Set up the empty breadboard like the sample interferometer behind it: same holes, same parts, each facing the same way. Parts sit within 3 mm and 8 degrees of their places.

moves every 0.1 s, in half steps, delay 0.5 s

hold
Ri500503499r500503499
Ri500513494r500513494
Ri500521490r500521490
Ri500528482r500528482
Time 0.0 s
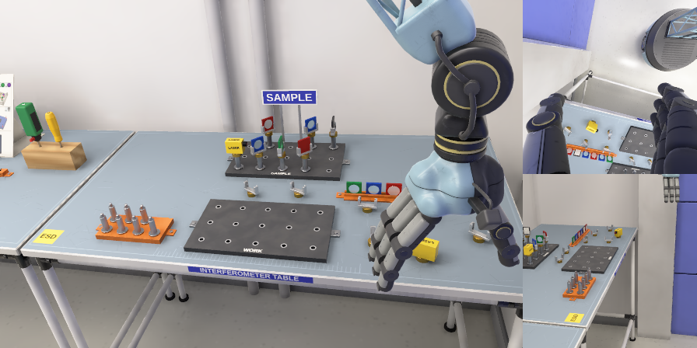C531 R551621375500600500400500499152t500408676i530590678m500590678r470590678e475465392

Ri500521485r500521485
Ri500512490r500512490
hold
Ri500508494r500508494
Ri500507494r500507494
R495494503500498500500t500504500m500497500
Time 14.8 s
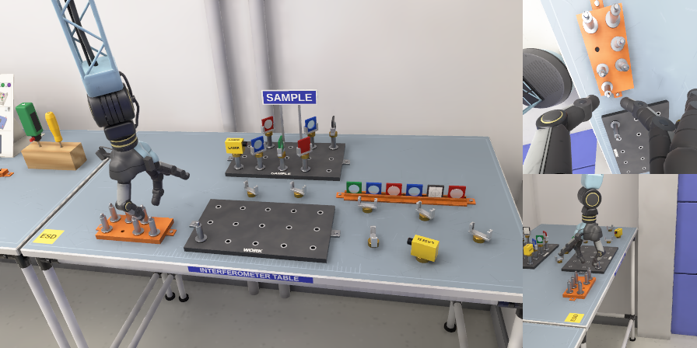C531 R410661484504600506549493587036t500470676i530625657m500529678r470625657e406480449

R500510500t500505500m500495500
R500506500t500505500m500495500
Rt500505500m500495500
R500502500t500500501m500495500
R500504500t500501500m500499500
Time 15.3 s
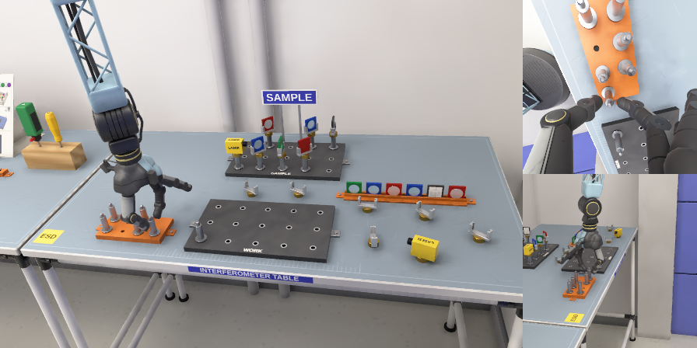C531 R410670484504600506549493587023t500476676i530625657m500522678r470625657e406489451

Rt500505498i500498502m500492497r500498502
Rt500511495i500493506m500485493r500493506
R500496500t500514494m500480491
R500484500i500492506r500492506
R501468499i500492506r500492506
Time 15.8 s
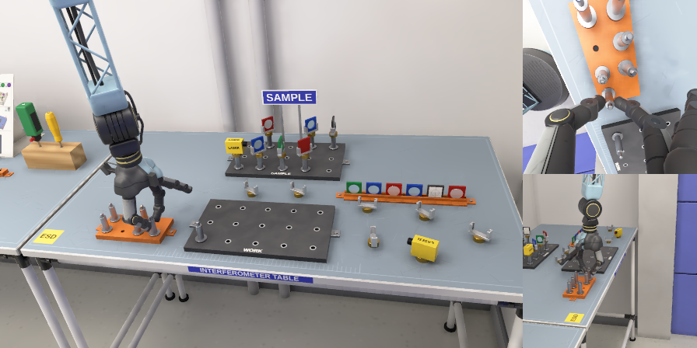C531 R410671484504600506549493587013t500480676i530625657m500517679r470625657e405490451

R507452498i500492506r500492506
R515438495i500492505r500492505
R539438489i500492505r500492505
R561444482i500492505r500492505
R586454475i500492505r500492505e590462457
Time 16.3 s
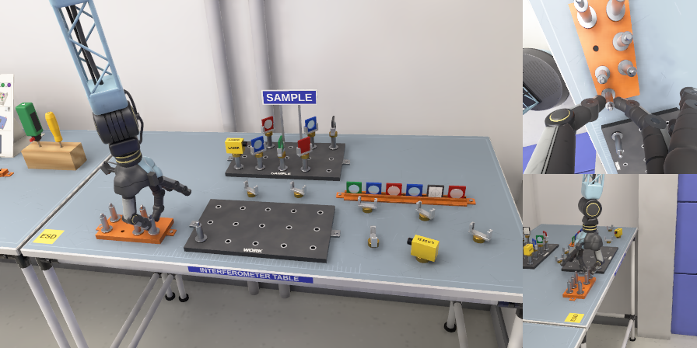C531 R410669484504600506549493587010t500482675i530615664m500515677r470615664e405488451

R602462470i500492504r500492504
R609468468
R605472470
R596480473i500496502r500496502
R585492477
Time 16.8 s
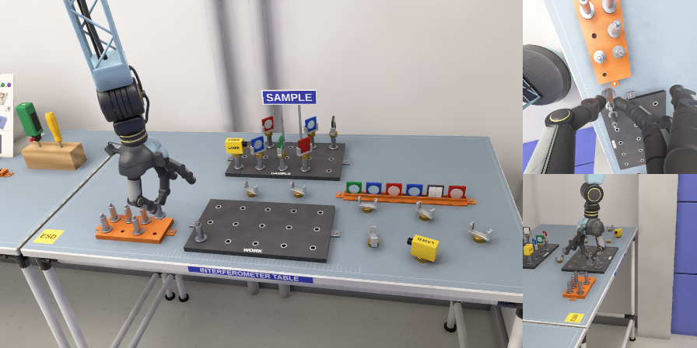C531 R419656482504600506549493587010t500482675i530605671m500515677r470605671e412477446

R572508479
R560522484
R546540485
R536550489
R522554493
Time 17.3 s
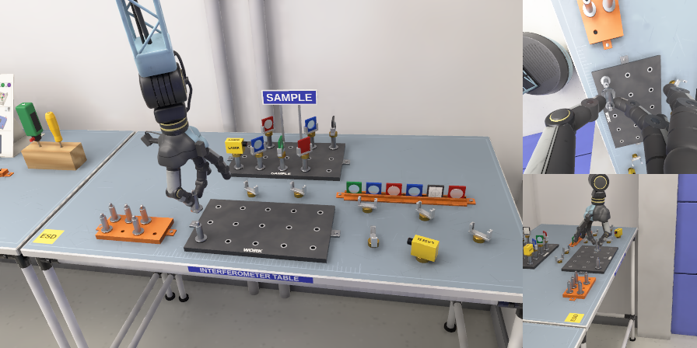C531 R445649475504600506549493587010t500482675i530597675m500515677r470597675e435471434

R511548499
R501536499
R499524499
hold
hold
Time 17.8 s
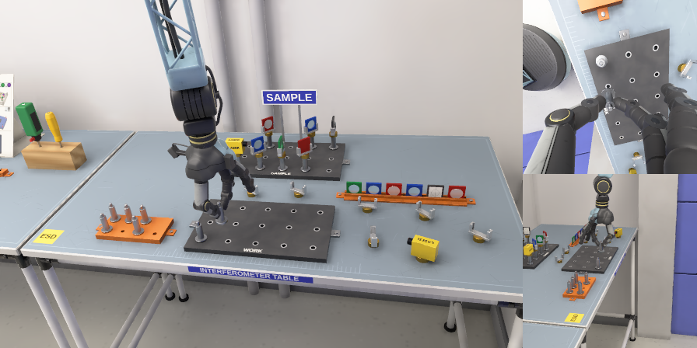C531 R458658471503600506549493587010t500482675i530595677m500515677r470595677e447479429

hold
R500500500
hold
R500504500
R500510500
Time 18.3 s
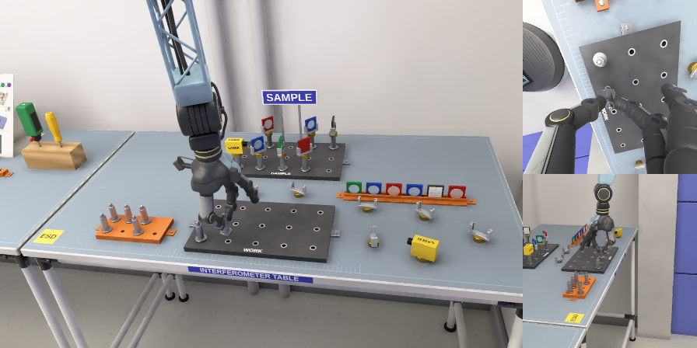C531 R458665471504600506549493587010t500482675i530595677m500515677r470595677e448486431

R500518500500502500500
R500522500
R500520500
R500514500
R500510500
R500508500
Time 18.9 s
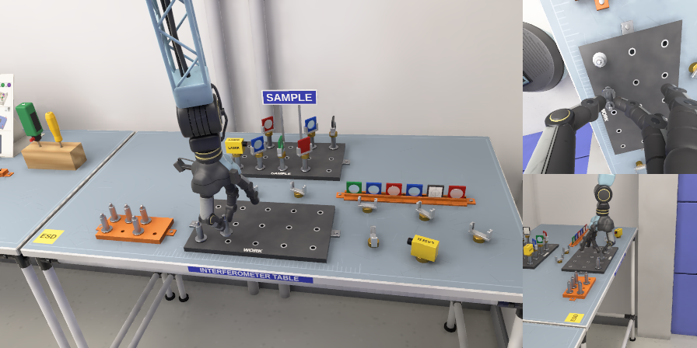C531 R459666471504600506549493587010t500482675i530595677m500515677r470595677e448487432

hold
R499502499
hold
hold
hold
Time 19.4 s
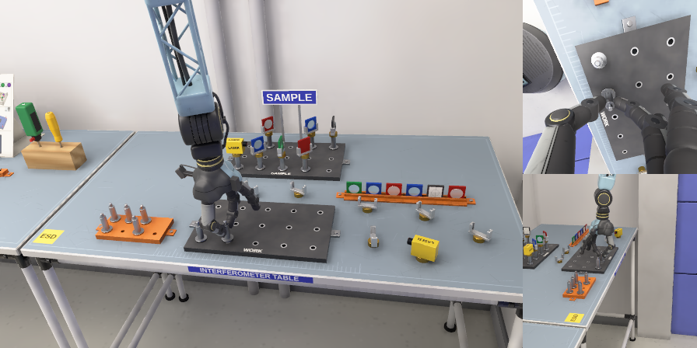C531 R459671471504600506550493586010t500482675i530595677m500515677r470595677e448491433

R500502500t500506498m500490497
R500504500t500500501m500499500
R500506500t500499500m500501500
R500504500
Rt500499499m500501499
R500500500
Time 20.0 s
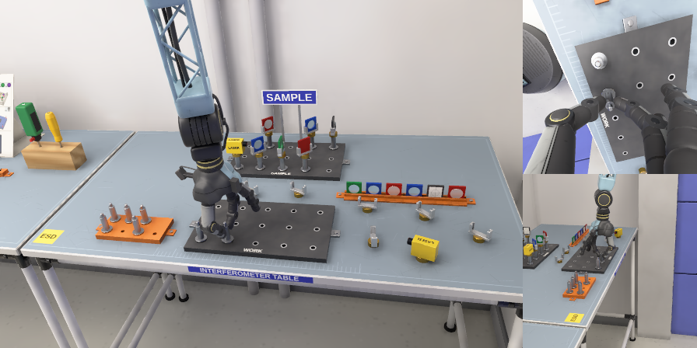C531 R458671471504600506550493586010t500482675i530595677m500515677r470595677e448492433

R500498500t500495500i500502499m500505500r500502499
R500494500t500490500i500516491m500510500r500516491
R500484500t500489500i500519489m500510500r500519489
R500472500t500493500i500519488m500507500r500519488
R495456503i500516489r500516489
R485446505i500512491r500512491
